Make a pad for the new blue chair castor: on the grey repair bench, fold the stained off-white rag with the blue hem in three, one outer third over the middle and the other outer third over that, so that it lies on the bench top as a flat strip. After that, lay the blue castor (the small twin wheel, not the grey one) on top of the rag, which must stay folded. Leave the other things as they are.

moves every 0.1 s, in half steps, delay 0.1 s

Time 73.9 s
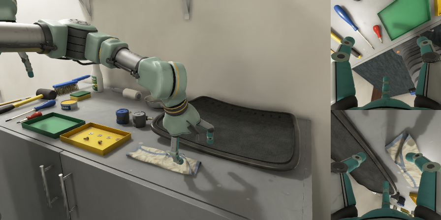C520 R516580400528587541404525513100t500442647i550529647m450529647e441509408 L359543474500600500587500450142t500582647i571459647m429459647e288480474

hold
hold
hold
R492478502498506504500t500503500i497498500m504498500
R482460512494514508500t500510500i490494500m510494500
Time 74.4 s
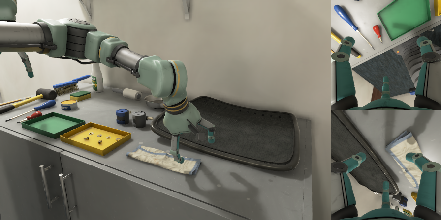C520 R517579401528587541404524515100t500442647i550529647m450529647e441508409 L359543473500600500587500450142t500582647i571459647m429459647e288480474

R464440534488526516500t500510500m510494500
R443434559484536524500t500509500i496497500m504497500
R427434589480544528500t500505500i496498500m504498500
R415444609478548530500t500500499i493496499m507496499
R409458619480544528500t500501500i498499500m502499500
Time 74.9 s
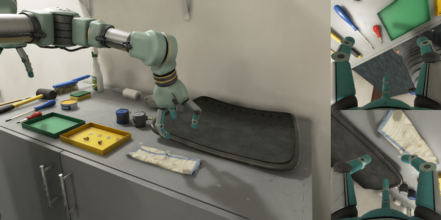C520 R507568412523594526407513534077t500454647i541524647m459523647e429501415 L359543473500600500587500450142t500582647i571459647m429459647e288480474

R405470621482540524500t500504500i497498500m503498500
R403482621486530520500t500502500i502501500m498501500
R405492615490524516500e438500515
R419496593494518512500e460462508
R437496571496512508500t500499500e478436500
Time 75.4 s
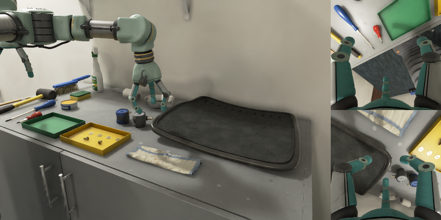C520 R486563437512599509417505555073t500456646i539522646m461522646e411501422 L359543474500600500587500450142t500582647i571459647m429459647e288480474

R451494555498510506500e496436496
R457494551498508504500e498450494
R453496555498508506500e502464494
R437496577496510508500e502480496
R417496599494514510500e506494498
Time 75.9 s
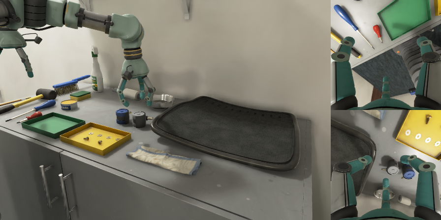C520 R475563451508600506421503561074t500455646i539523646m461523646e406489421 L358543474500600500587500450142t500582647i571459647m429459647e288480474

R405496615492518512500e512524500
R407494611494518510500e522538502
R425496585494514510500
R449496555498510506500
R474498524
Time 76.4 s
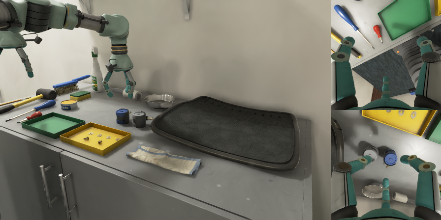C520 R456563473501600500428501570074t500455646i539523646m461523646e407491421 L358543474500600500587500450142t500582647i571459647m429459647e288480474

R490498506
hold
hold
hold
hold
hold
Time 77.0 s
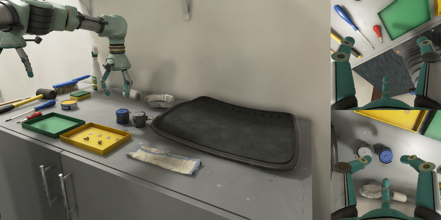C520 R454563476500600500429500571074t500455646i539523646m461523646e409493421 L358543474500600500587500450142t500582647i571459647m429459647e288480474

hold
R500498492
hold
R500496492
hold
hold
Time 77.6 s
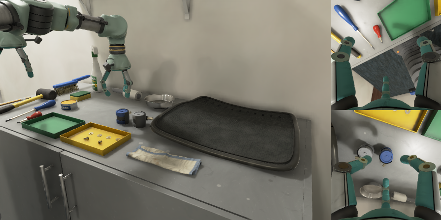C520 R454563475500600500429500571074t500455646i539523646m461523646e408493422 L358543474500600500587500450142t500582647i571459647m429459647e288480474

hold
R500518498
R502538500
R504564504500500502500
R506574506
R502572504
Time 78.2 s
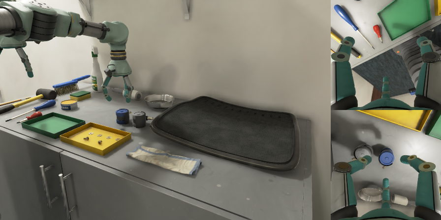C520 R455570477500600500429500571074t500455646i539523646m461523646e411497421 L358543474500600500587500450142t500582647i571459647m429459647e288480474

R502558498
R498544496
R498538494
R498530494
R498520492
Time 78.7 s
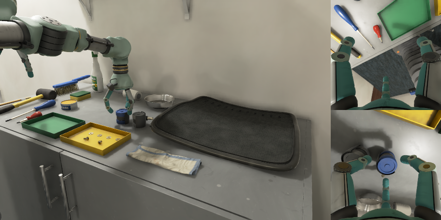C520 R455582478499600500429500571074t500455646i539523646m461523646e416507420 L358543474500600500587500450142t500582647i571459647m429459647e288480474

R500508492
R498502492
hold
hold
hold
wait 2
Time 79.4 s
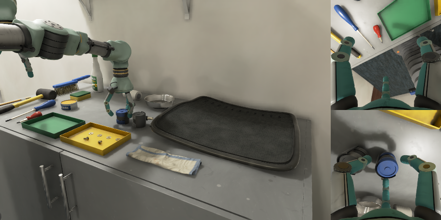C520 R455585478499600500429500571074t500455646i539523646m461523646e417510420 L358543474500600500587500450142t500582647i571459647m429459647e288480474

R496494490
hold
hold
hold
hold
hold
